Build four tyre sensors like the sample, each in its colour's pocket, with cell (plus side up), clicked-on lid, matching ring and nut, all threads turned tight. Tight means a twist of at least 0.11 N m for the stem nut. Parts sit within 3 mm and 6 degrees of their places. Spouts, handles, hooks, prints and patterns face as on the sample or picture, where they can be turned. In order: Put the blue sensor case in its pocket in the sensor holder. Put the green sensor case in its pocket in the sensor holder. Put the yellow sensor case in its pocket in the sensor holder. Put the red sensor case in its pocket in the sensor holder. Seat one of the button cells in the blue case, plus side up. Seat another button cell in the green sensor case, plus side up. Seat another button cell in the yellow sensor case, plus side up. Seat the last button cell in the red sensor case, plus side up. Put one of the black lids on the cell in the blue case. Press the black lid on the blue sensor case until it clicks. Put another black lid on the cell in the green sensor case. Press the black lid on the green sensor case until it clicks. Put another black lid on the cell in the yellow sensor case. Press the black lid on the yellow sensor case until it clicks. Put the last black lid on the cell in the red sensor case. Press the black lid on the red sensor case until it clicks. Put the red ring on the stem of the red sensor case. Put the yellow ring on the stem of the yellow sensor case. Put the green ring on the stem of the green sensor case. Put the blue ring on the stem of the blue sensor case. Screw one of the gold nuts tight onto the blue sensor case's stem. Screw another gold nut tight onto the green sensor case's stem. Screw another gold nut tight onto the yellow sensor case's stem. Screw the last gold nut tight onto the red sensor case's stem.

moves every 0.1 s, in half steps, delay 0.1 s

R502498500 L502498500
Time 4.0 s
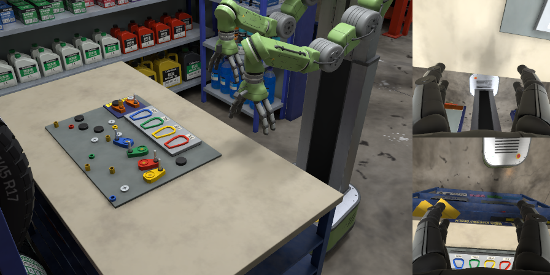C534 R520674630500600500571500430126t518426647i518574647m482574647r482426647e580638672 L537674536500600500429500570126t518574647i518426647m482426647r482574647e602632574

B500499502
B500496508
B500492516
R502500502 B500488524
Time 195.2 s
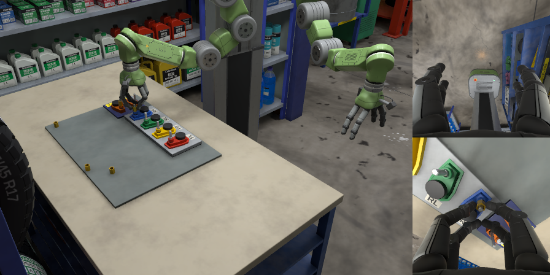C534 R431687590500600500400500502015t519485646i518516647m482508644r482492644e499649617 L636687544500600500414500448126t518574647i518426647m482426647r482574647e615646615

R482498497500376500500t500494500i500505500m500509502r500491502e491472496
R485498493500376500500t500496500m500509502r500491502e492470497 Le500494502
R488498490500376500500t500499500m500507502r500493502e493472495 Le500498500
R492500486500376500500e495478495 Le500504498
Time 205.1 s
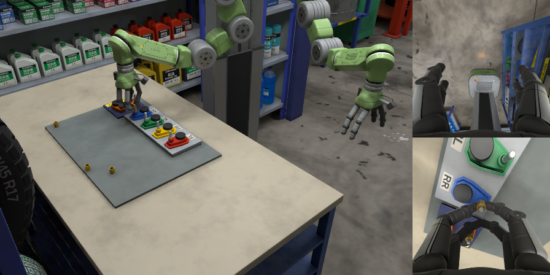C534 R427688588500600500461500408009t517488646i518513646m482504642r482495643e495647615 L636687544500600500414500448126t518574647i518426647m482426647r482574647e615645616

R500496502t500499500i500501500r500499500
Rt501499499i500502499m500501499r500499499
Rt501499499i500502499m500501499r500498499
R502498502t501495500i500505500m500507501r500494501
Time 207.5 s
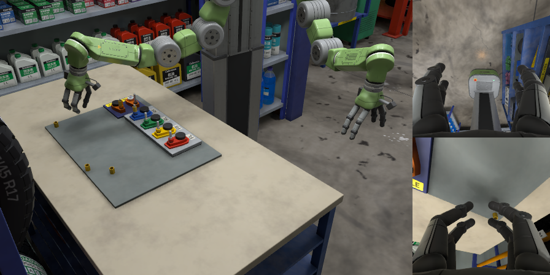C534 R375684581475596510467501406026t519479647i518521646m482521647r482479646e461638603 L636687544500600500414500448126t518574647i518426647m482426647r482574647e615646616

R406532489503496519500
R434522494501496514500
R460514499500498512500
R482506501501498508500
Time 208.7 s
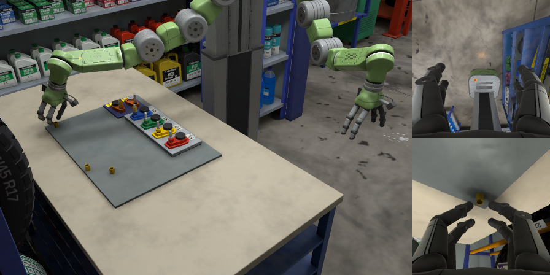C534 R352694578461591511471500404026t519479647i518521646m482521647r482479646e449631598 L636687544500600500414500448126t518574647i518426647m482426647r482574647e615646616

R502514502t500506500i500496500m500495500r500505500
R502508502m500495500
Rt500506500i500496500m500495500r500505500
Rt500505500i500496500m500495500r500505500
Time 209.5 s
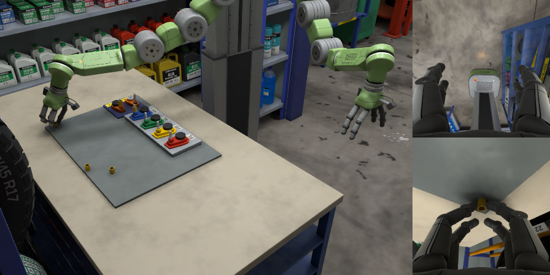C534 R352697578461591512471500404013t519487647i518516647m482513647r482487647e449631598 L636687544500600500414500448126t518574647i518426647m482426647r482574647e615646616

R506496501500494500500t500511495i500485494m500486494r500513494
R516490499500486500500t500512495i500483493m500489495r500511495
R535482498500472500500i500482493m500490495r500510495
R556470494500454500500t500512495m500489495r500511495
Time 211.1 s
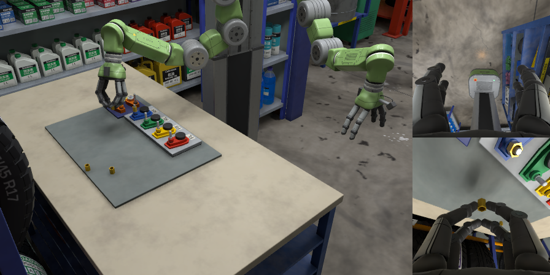C534 R417675568492591460598501482011t519488646i518515646m482506644r482493644e489646615 L636687544500600500414500448126t518574647i518426647m482426647r482574647e615645616

R609502492498416498500i500484494m500491496r500509496
R596506495500426498500i500485494m500492496r500508496
R576508498500440498500i500486495m500493497r500507497
R551510499500458498500
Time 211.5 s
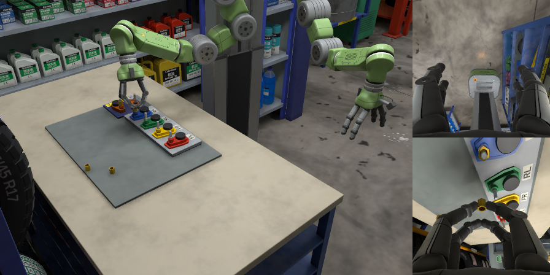C534 R439675566515591462592501539010t519489646i518515646m482506644r482494644e497642616 L636687544500600500414500448126t518574647i518426647m482426647r482574647e615645616

R528508501500476498500t500508497i500488496m500494498r500505498
Rm500495498
Rr500504498
Rt500507497i500490496m500496498
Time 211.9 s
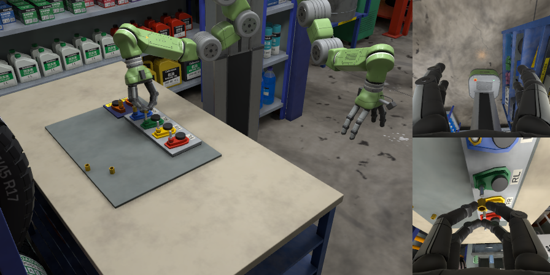C534 R447677565523591467582500557011t519488646i518515646m482506644r482494644e500640617 L636687544500600500414500448126t518574647i518426647m482426647r482574647e615645616

Rm500497499r500503499
R499502504t500506498i500492497m500498499r500502499
R499510508
R496518511m500498499
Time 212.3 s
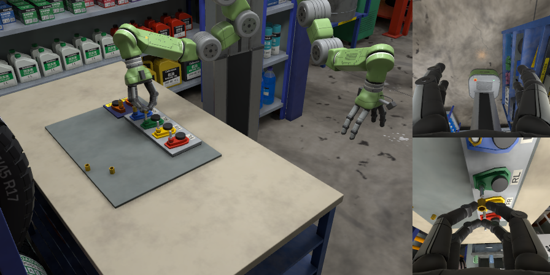C534 R446677565523591467582500557011t519488647i518515646m482506644r482493644e500640617 L636687544500600500414500448126t518574647i518426647m482426647r482574647e615645616

R494526511t500506498r500502499e500520502
R496528509t500505498m500499499r500501500e500520502
R499522506i500493498e502518500 Le500500498
R499514504
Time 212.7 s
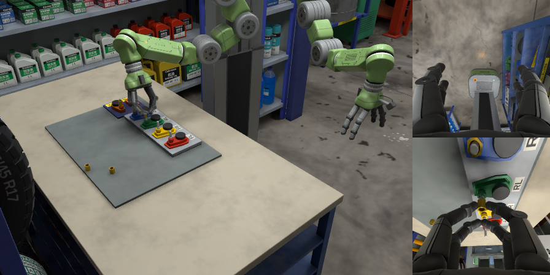C534 R445683567523591467582500557011t519488647i518515646m482507644r482493644e500643617 L635687544500600500414500448126t518574647i518426647m482426647r482574647e615646615

R501510504m500499500
R501506504i500493497
hold
hold
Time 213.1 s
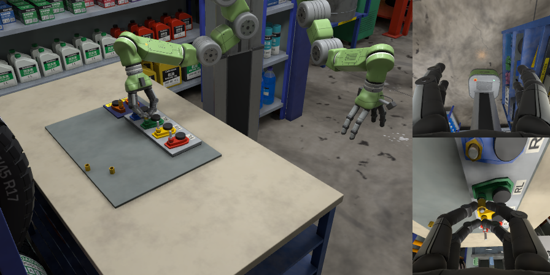C534 R445685567523591466582500557011t518488647i518515646m482507645r482493645e500644617 L636687544500600500414500448126t518574647i518426647m482426647r482574647e615646615

R500502502
Ri500492497m500498499
R502502502t500505498i500491497r500502499
Rt500506497i500490496m500496498r500503498
Ri500489496r500504498
Rt500508497i500488496m500495498r500505498
Rt500507498i500490497m500495498r500505498
Rt500502499i500497499m500498499r500502499
R502498502500498500500t500499500i500501500m500501500r500499500
R504496501504484503500t500498500i500501500m500502500r500498500
R506496499509468508500t500498500i500502500m500502500r500498500
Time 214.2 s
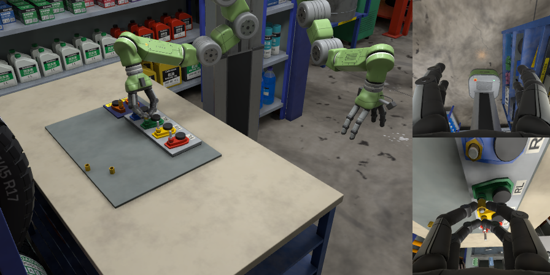C534 R445685567523592467581500558013t518487646i518516646m482507644r482493644e500644617 L636687544500600500414500448126t518574647i518426647m482426647r482574647e615646615

R510496502514448515500t500498500i500502500m500503500r500497500
R509498504517434519500t500494500i500506500m500508501r500492501
R511500506516426523500m500510502r500491502e505484487
R511502508513424527500i500503500m500509502r500491502e513500494
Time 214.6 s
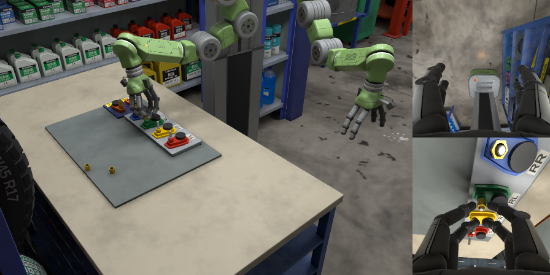C534 R447685568522597486553500585021t518483647i518520646m482512645r482487645e499639615 L636687544500600500414500448126t518574647i518426647m482426647r482574647e615646615

R508502512509422528500t500498500i500500501e524514504 Le500498498
R506500511505426527500t500503500i500498500m500499501r500501501
R506502511502438523500t500505500i500493500m500496500r500504500
R504502509499454516500i500495500r500504500
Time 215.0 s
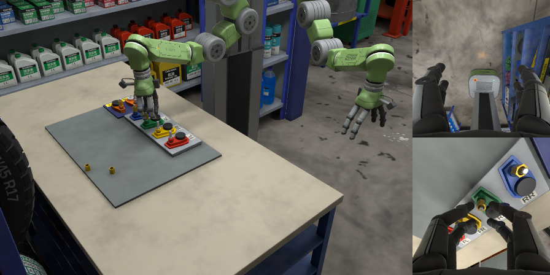C534 R448685570506600500502500600023t518482647i518521647m482518647r482482647e503640615 L636687544500600500414500448126t518574647i518426647m482426647r482574647e615646615

R501500506498476510500t500505500i500495500m500495500r500505500
R500498502499498504500i500495500
R500500498500530500500t500502499i500496499m500497499r500503499
R499500492500562500500t500507497i500489496m500491496r500509496
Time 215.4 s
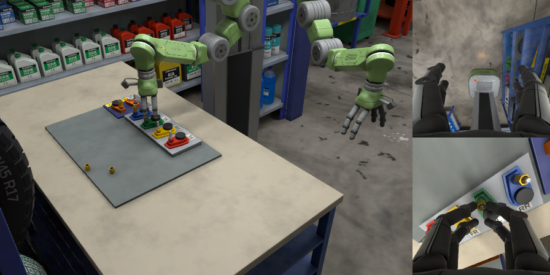C534 R448686570500600500490500599013t518486647i518515647m482513647r482487646e507641617 L636687544500600500414500448126t518574647i518426647m482426647r482574647e615646615

R498500489500590500500t500512495i500483493m500484493r500516493
R496500487500608500500t500513494i500481491m500484492r500516492
R492500486498616500500t500513494i500481491m500488494r500512494e484512485
R490500488498616500500e486504487
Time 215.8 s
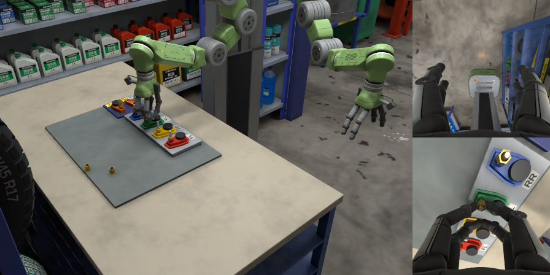C534 R447686567500600500553500585010t518488646i518514646m482506643r482494643e505644615 L636687544500600500414500448126t518574647i518426647m482426647r482574647e615646615

R487500492500618500500i500481492e484506487 Le500498498
R485500495500618500500e484504487
R484500499500618500500e486500489
R483500503500616500500e487502492
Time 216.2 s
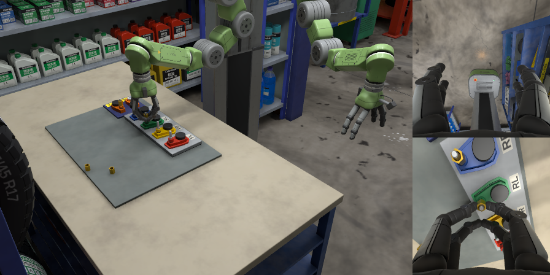C534 R444686565500600500598500517010t518488646i518514646m482506643r482494643e502645613 L636687544500600500414500448126t518574647i518426647m482426647r482574647e615646615

R483500505498616500500e489504494
R484500509498618500500e491502496
R485500514500618500500e494502499
R489500514500616500500e496502501
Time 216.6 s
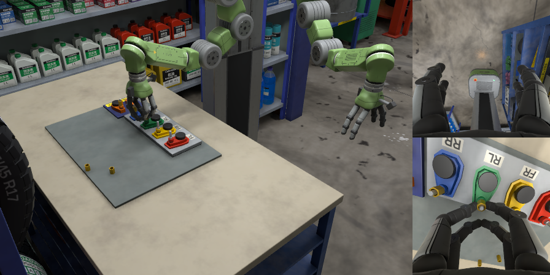C534 R441686566500600500579500439010t518488646i518514646m482506643r482494643e499645612 L636687544500600500414500448126t518574647i518426647m482426647r482574647e615646615

R491500517500618500500e499500504
R494500519500618500500e503500507
R498500520500618500500e505502507
R502500521500616500500e508502510
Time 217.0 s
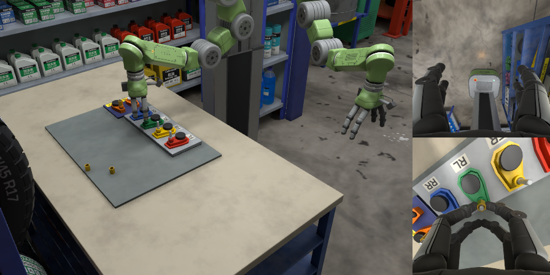C534 R439686570500600500508500400010t518488646i518514646m482506643r482494643e499645612 L636687544500600500414500448126t518574647i518426647m482426647r482574647e615646615

R505500519500618500500e510502510
R509500518500618500500e514502511
R511500516500618500500e514502511
R514500513500616500500e516500511
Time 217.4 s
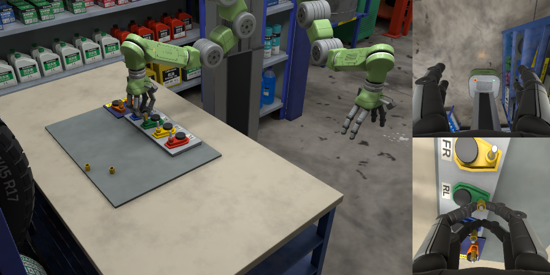C534 R441686573500600500431500428010t518488646i518513646m482506643r482494643e501646614 L636687544500600500414500448126t518574647i518426647m482426647r482574647e615646615

R517500509500618500500e515504509
R517500507500614500500
R516500503500602500500
R512500500500582500500
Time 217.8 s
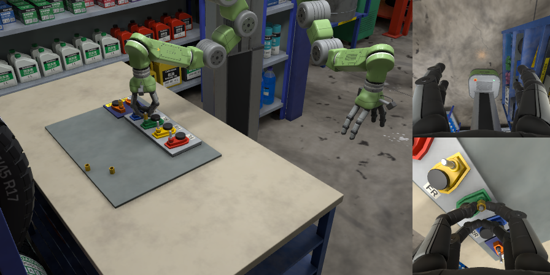C534 R444686574500600500400500501010t518488646i518514646m482506643r482494643e504647616 L636687544500600500414500448126t518574647i518426647m482426647r482574647e615646615

R508500499500548500500
R504500501500518500500
hold
hold
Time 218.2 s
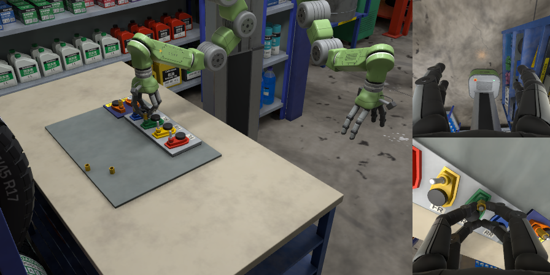C534 R445686574500600500405500530010t518488646i518514646m482506643r482494643e504650616 L636687544500600500414500448126t518574647i518426647m482426647r482574647e615646615

Rt500510496i500485494m500491496r500509496
R499498504500496500500t500503499i500495498m500497499r500503499
R495498503500476500500t500499500i500501500m500501500r500499500
R491498502500448500500t500499500i500501500m500501500r500499500
R487498504500416500500t500498500i500502500m500502500r500498500
R484498501500390500500t500498500i500502500m500502500r500498500
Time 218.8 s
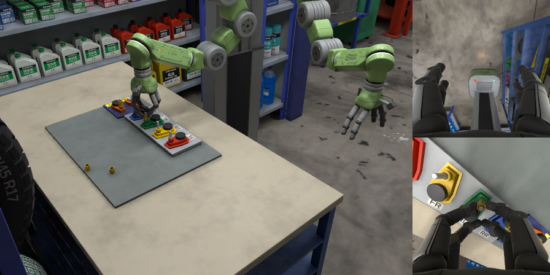C534 R444686574500600500401500513013t518486646i518515646m482507644r482493644e504649616 L636687544500600500414500448126t518574647i518426647m482426647r482574647e615646615

R482498497500378500500t500495500i500505500m500507501r500493501e493472495
R485498493500376500500t500494500i500505500m500509502r500491502e493468495 Le500494502
R487498492500376502500t500496500i500503500m500509502r500491502e493470495 Le500498500
R490498488498374502500m500507502r500493502e493482493
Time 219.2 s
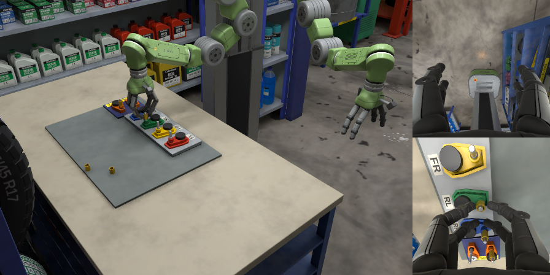C534 R441686573501600500423501436023t518481646i518520646m482513645r482487645e502643615 L636686544500600500414500448126t518574647i518426647m482426647r482574647e615645616

R493496484498376500500e492490490
R497498483500376500500m500503501r500497501e490498490
R501498484500376502500e496496491 Le500502498
R507500485500374502500e499498494
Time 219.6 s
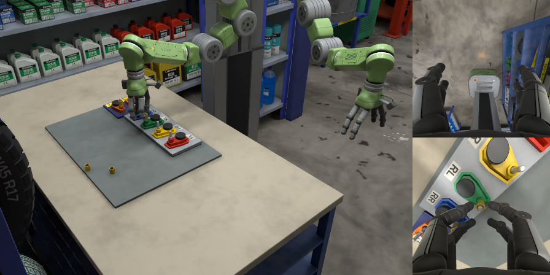C534 R439686569500600500513500401025t518479646i518521646m482520647r482480647e500640613 L636687544500600500414500448126t518574647i518426647m482426647r482574647e615645616

R511498486500374500500e501500496
R514498488500376500500e503504496
R516498493500376500500e506500501
R519498495500374500500e509502504
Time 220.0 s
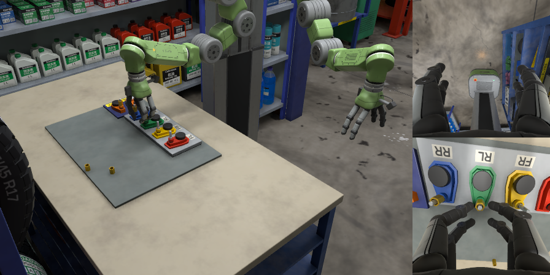C534 R441686566500600500579500438025t518479646i518521646m482520647r482480647e500640613 L636687544500600500414500448126t518574647i518426647m482426647r482574647e615646616

R520498500500374500500e511504506
R520500504500376500500e513504508
R519498508498376500500e513502508
R518498511500376500500e514504511
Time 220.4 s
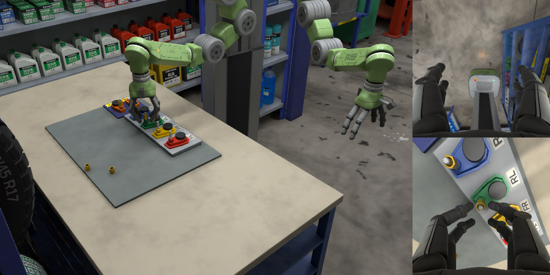C534 R445686565500600500597500523025t518479646i518521646m482520647r482480647e503641614 L636687544500600500414500448126t518574647i518426647m482426647r482574647e615646616

R515498517500374500500e512504510
R511498518500374500500e512502510
R507498520500374500500e510502510
R502498521500378500500t500502500i500498500m500497500r500503500e509502508
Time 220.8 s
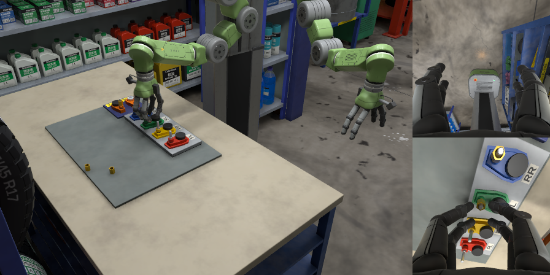C534 R448686568500600500544500590025t518479646i518521646m482520647r482480647e505641616 L636687544500600500414500448126t518574647i518426647m482426647r482574647e615646615

R501500518500400500500t500504500i500495500m500495500r500505500e507500507
R499498514500428500500t500504500m500495500r500505500e503500505
R499498508500460500500t500504500i500495500m500495500r500505500
R499500504500490500500t500504500i500495500m500496500r500504500
